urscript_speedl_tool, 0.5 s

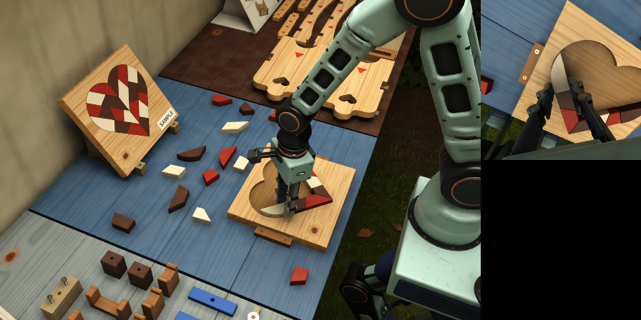R 114 880 723, -1 100 0, -35 0 94, 31. Base. Camera 1735, 1 71 70, 100 -1 0

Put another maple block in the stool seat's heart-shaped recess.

speedl(in_tool([0.000, 0.000, 0.007, 0.00, 0.00, 0.00]), a=5)
rq_move(209)
set_base([0.000, 0.000, 0.000])
